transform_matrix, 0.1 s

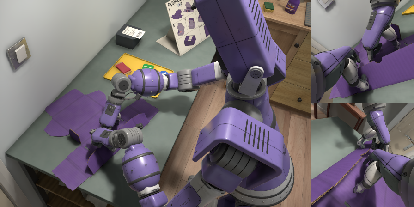R 484 -5 16, 2 0 -100, 10 100 0, 57, tips 14 -2 125, 15 96 126, 6 44 72, -10 41 64. L 483 83 37, 17 -3 -99, -97 16 -17, 30, tips 16 -16 107, 16 -78 107, 6 -45 76, -10 -41 66. Base. Camera 154 612 994, 16 -64 -75, -94 -33 8
right matrix: -0.995 0.099 0.024 0.484 0.099 0.995 0.001 -0.005 -0.024 0.003 -1.000 0.016; gripper: 0.057; thumb: 0.014 -0.002 0.125; index: 0.015 0.096 0.126; middle: 0.006 0.044 0.072; ring: -0.010 0.041 0.064
left matrix: -0.161 -0.972 0.169 0.483 -0.987 0.159 -0.027 0.083 0.000 -0.171 -0.985 0.037; gripper: 0.030; thumb: 0.016 -0.016 0.107; index: 0.016 -0.078 0.107; middle: 0.006 -0.045 0.076; ring: -0.010 -0.041 0.066
base: 0.000 0.000 0.000

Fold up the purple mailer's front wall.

right matrix: -0.995 0.100 0.022 0.484 0.100 0.995 0.003 -0.005 -0.022 0.005 -1.000 0.014; thumb: 0.015 -0.001 0.125; ring: -0.010 0.041 0.065
left matrix: -0.265 -0.954 0.137 0.482 -0.964 0.262 -0.038 0.082 0.000 -0.143 -0.990 0.044; gripper: 0.029; thumb: 0.016 -0.015 0.107; middle: 0.006 -0.042 0.074; ring: -0.010 -0.041 0.067
